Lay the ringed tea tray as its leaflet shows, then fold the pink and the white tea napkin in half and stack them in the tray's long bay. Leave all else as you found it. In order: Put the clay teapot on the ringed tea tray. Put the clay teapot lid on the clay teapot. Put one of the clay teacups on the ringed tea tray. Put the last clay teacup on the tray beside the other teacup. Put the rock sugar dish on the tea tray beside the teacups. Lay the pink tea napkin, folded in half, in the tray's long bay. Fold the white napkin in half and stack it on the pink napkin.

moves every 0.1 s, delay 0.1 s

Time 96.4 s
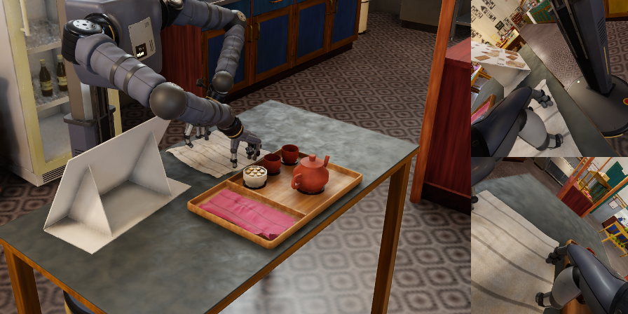C527 R509721676501600500572499569063t515506624i524580625m506588625r490540566l479539559e459637595 L469722713500600500572501569060t515491624i524419625m506414625r490460566l478461559e501640798

Ri500495500 Lt500495500i500505500
Ri500495500
Ri500495500 Lt500495500i500501500
Ri500495500m500501500
R499504499i500494500
Rt501505501i500498500m500498500 Lt500496500i500501500
Rt501512500i499495499m500495500r500500498l500500499 Lm500501500
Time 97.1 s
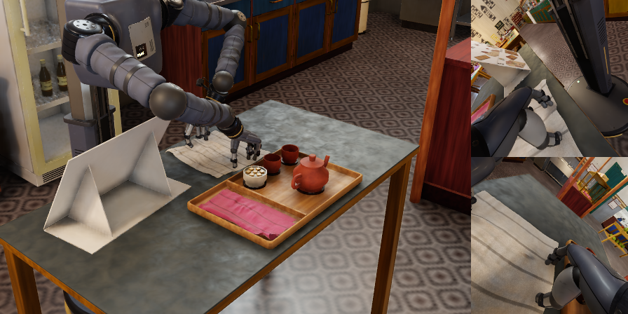C527 R509721676501600501573498569061t515505624i524576626m506588625r490540566l479539559e458637595 L469722713500600500572500569057t515487625i524418625m507413625r490460566l478461559e501640798

Rt501519499i499492498m500491499r500500497l501500497 Lt500496500i500501500
Rt501521499i499490498m500492499 Lt500496500
Rt502520498i499492499m500491499r500500497 Lt500496500
Rt502520498i500494499m500493499r500500497l501500498 Lt500498500
Rt502519497i500495499m500494499l500500498 Lt501492499i499505500m500505500r500500498l500500499
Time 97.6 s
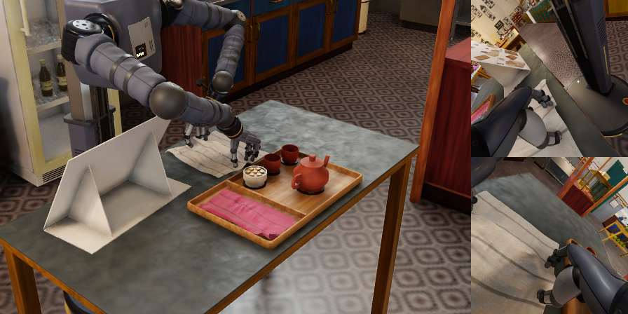C527 R508722675500600500573500569043t514514624i523566624m506578624r490540563l479539556e459637595 L469722713500600500572500569055t515486625i524418625m507414625r490460566l478461559e501640798

Rt502519497i500495499m500494499r500500497l500500498 Lt501485497i499508499m500508499r500500497l501500497
Ri500495500m500495500r500500497l500500498 Lt501482497i499510499m500509499
Rt501515498i500495500m500495500l500501498 Lt501486498i499511499m500509499r500500497l501499497
Rt501512498i500495500m500495500r500501497l500501498 L502502502t501490498i499512499m500507499r500500497l501499497
R501502500500500500500t500508499i500495500m500495500l500501498 Lt500493499i500512499m500506499
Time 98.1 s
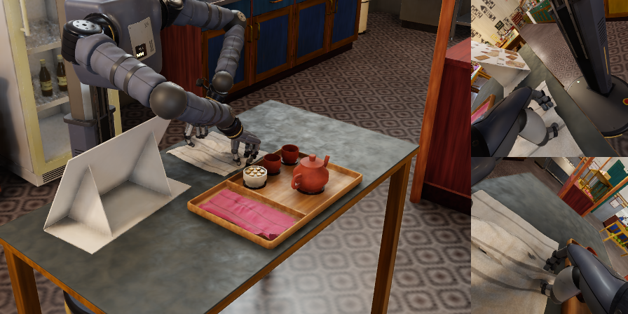C527 R509722675500600500572500569017t516532622i523558623m506570623r491540559l479540553e459637595 L469722713499600500572501569030t516468622i523423625m507424624r490460562l479461556e501640798

Rt500506499i500495500m500495500 Lt500494499i500512499m500506500r500500497l500500498
Rt500505499i499495499m500495499r499501499l500501499 Li500510499r500500497l500500498
Rt500505499i499494499m500495499 Lt500495499i499509499m500505500l500500498
Rt500505499i499493498m500495499r499502499l500501499 Lt500495499i499509499m500505499r500499498l500499498
Lt500495499i499509498
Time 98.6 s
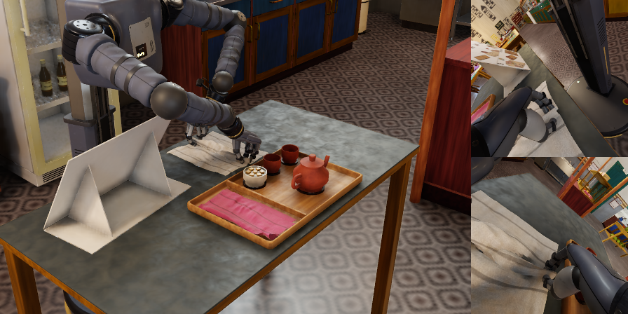C527 R509722676501600500572499569004t516539621i523554624m506563623r490542556l478541551e459637595 L469722713499600500572500569014t516460621i523432625m506432624r491460558l479460552e501640798

Rt501505499i499493498m500497500 Li499509498m500504499r499499499
Ri499493498m500498500 Lt500497499i499509498r499499499l500499499
Rt501506498i499492498m500498500 Lm499503500
Rt500507498i499491498m500498500 Lt500497499i499509498r500499499
Rm500498500 Lm500502500r500498499
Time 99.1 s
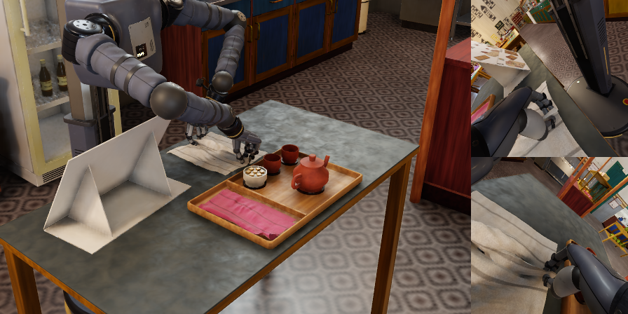C527 R509722676501600500572499569001t516540621i523553625m506558622r490543556l478542551e459637595 L469722713499600500572500569006t516456620i523435625m506436623r490459557l478458551e501640798

Rt501508498i498491497m500497500 Lm500502500
Rt501509498i498491497 Lt500497500i499509498
Rt501509497i497490497m499497499 Lm500502499
Lm500503499
Rt501510496i497489496m500497499 Lt500496499i499510498
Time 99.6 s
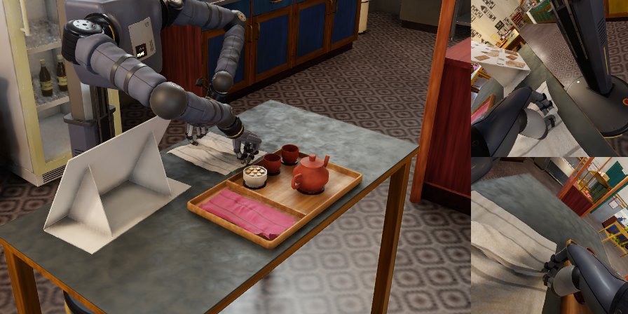C527 R509721676501600500572499569000t515540622i524552626m506556622r490543556l478542551e459637595 L469722713499600500572500569004t517455620i523436625m506437623r490457556l478458551e501640798

Lm500504499
Rm500498500
Rt502511496 Li499510497
Lt500497499i499511497m500503499
Rm500498499 Lt500496499
Ri497489496
hold
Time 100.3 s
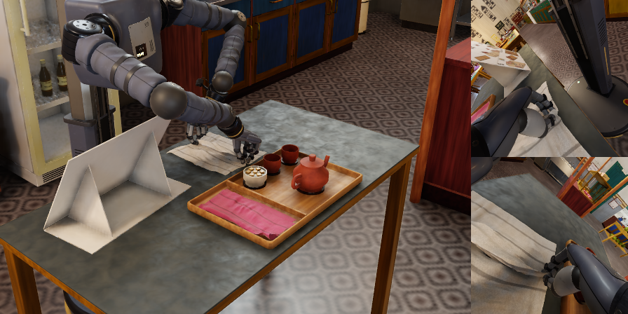C527 R509721676501600500572499569000t515540622i524551626m506554623r490543556l478542551e459637595 L469721713499600500572501569000t517453620i523438626m506440623r490457556l478458551e501640798

Lt500495498i499511497m500503499
R498503499t502512496m500497499 L503501502m500504499
R499502499
R499501499 L502500502
R499499499 L502497502i498511497
R499494499 L502493502
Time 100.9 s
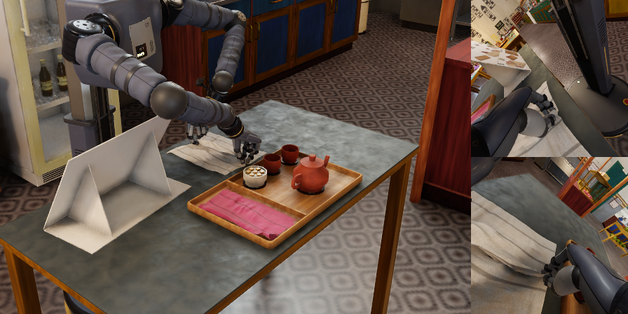C527 R509721676500600500572500569000t514540623i524551626m506555623r490543556l478542551e459636595 L469721713500600500572500569000t517454621i524439626m506440624r490457556l478458551e501640798

R500488499 L501488502t500494498
R500483500t503512496i497489496e503485498 L501483501m500504499
R500482500 L501481501
R500484500 L502484501t500493497i499511496m500505498
R500489500t502513495i496489496m500497499 L502489501i499512496
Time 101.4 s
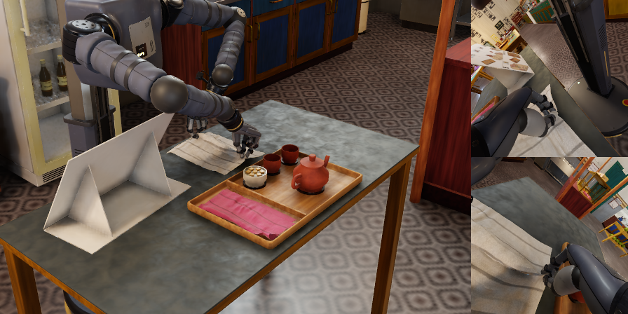C527 R509714675500600500573500569000t514540623i524550626m506554623r490543556l478542551e460630593 L469714713500600500572500569000t517454621i523439626m506441624r490457556l478458551e501637800

hold
hold
L502499502
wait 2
L502499501
R501498500 L503497500
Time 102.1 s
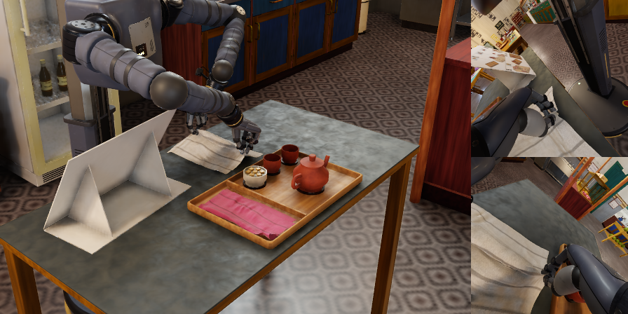C527 R508712675500600500573500569000t514540623i524550626m506554623r490543556l478542551e460629593 L469712713500600500572500569000t517454621i524439626m507441624r490457556l478458551e501636800

R503491496 L505490497
R506482491 L507482492
R509472485 L510471485
R511464479 L513462480
R512461474 L514458476
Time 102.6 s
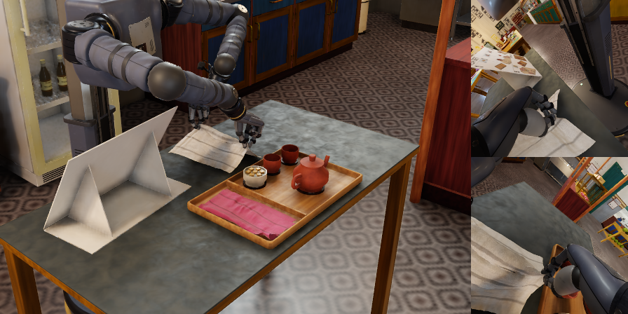C527 R512700669500600500572500569000t514540623i524550626m506554623r490543556l478542551e458618589 L472701707500600500572500569000t517453621i524441626m507440624r490457556l478458551e505634797

R513461471e489457489 L514459472
R513463467e486463488 L513461467e524487470
R512466464 L513461463e524486465
R513468460 L511465461t500497499
R514470456 L511473458500500500500
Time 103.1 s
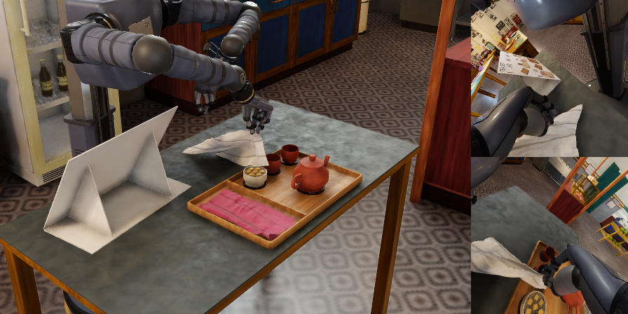C527 R517682652500600500572500569000t515540623i524550626m506553623r490543556l478542551e450603582 L478681689500600500573500569000t516450619i524444625m506443623r490457556l478458551e516629780

R514478464t502514495 L510481467500500499500t499509505i500503501m500500503r500503510l501503509
R509489482 L505492484t499508505
R505496495 Li500504500m500501502
Lt500501501i500504499m500505500
Rm499497499 Lt500499500m500506499
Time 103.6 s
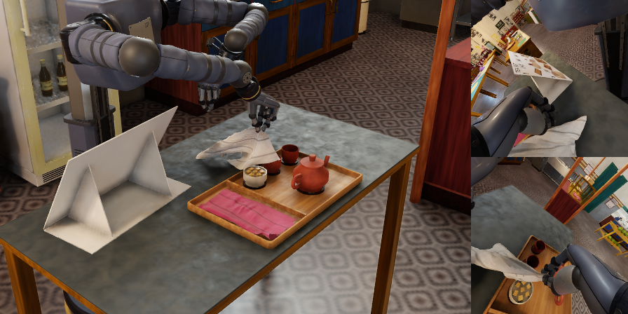C527 R519677644500600500572500569000t515540623i524551626m506553623r490543556l478542551e445603578 L481676681501600500573499569000t515458624i524448625m506444625r490460566l479461560e520628771

R503497497500500499500 Lt500499500m500503500
Lt501493498i499504499m500502499r500500499l500499499
Rm500497499 Lt501489496i498505498m499503498r500500497l500500497
Lt501491497l501500497
R500500500500500500500 Lt501496499i499502499m500501499r500500497l501500497
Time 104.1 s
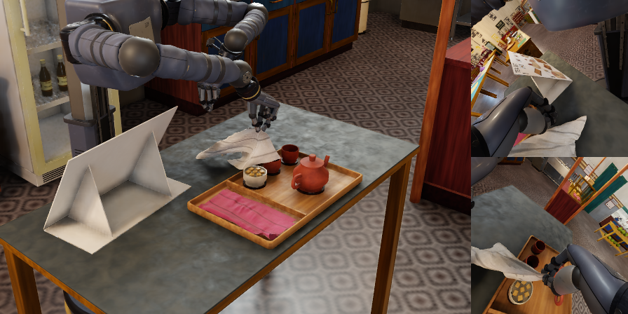C527 R519677644500600500572500569000t515540623i524551626m506553623r490543556l478542551e445603578 L481676681501600500573499569000t514456624i524449625m506447625r490460564l479461557e520628771

Ri497488495 Lt501497499r500500497l501500497
Ll500499498
Lr500499498
Rt501514495
hold
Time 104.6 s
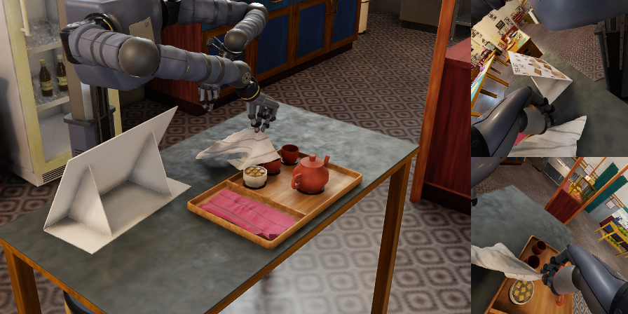C527 R519678644500600500572500569000t517540623i526551626m506553623r490543556l478542551e445603578 L481676681501600500573499569000t515456624i524449625m507447625r490459560l479460555e520628771

Lr500499500
Rm500497498 L499505500499500499500t501501500i500499500m500498500r500500501l500500501
L497512501498499498500t500512501i501488501m500488501r500500502l500500502
L495517503497498497500t500522501i501480501m500480501r500501505l500502503
Rt500514495m500497499 L494519504497498497500t500523500i500479500m500481500
L494520503497498497500r500500502l500501502
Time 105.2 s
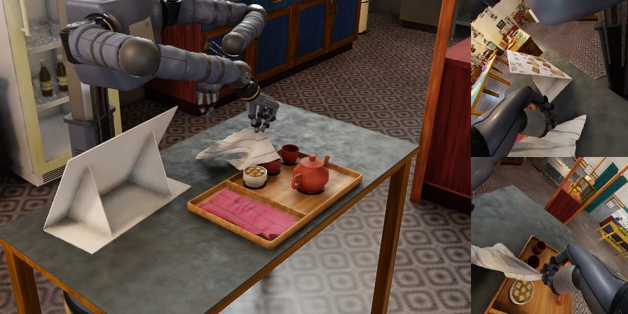C527 R519678644500600500572500569000t517541623i526551626m506552623r490543556l478542551e445603578 L479682682504600497571499570022t515470625i525435626m507433626r490460564l479461557e518631774

L494520502496498497500r500500502
L494520503496498497500
Rm500496498 L494520503497498496500i500499500l500499501
Rt500514494 L494521503497498496500
L494521503497498497500
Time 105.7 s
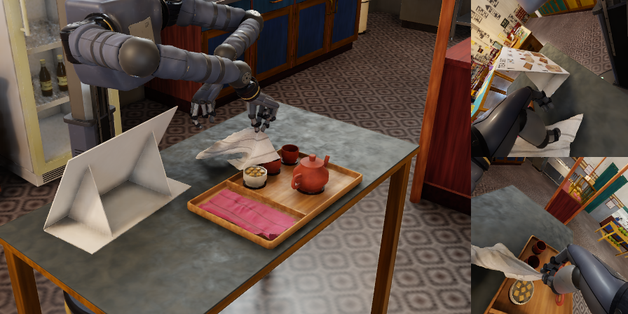C527 R519678644500600500572500569000t517541624i527551626m506553623r490543556l478542551e445603578 L476693683511599491569499573042t515481624i524425625m507425625r490460566l478461559e515637778

L494520503496498497500
L494520503496498497500
L495521503497499496500
L495521503497499497500
L497522501497498497500
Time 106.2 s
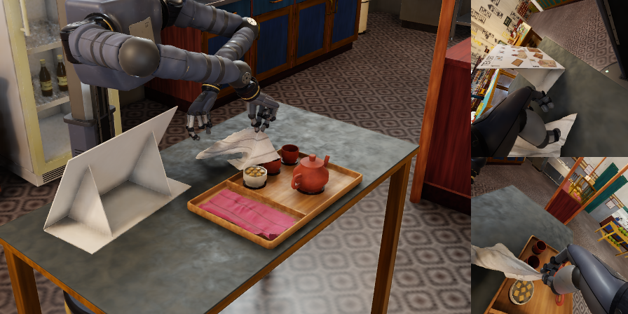C527 R519678644500600500572500569000t517541623i526551626m506553623r490543556l478542551e445603578 L474704684517597486566500575042t515482624i524425625m507425625r490460566l478461559e510645782

L499523500
L501524498499499499500
L504524496
L504522496e500505494
L504519497e501504494
